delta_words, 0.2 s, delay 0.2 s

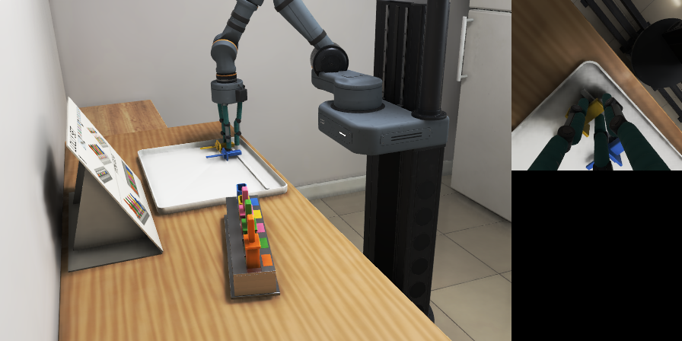R -104 541 1612, 0 100 0, 95 0 31, 27. Base. Camera 568, -2 37 93, 100 4 0

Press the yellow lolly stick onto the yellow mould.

R right 1 up 21 near 6 tipaway 5 ccw 5 tipleft 1 close 27 B500500500
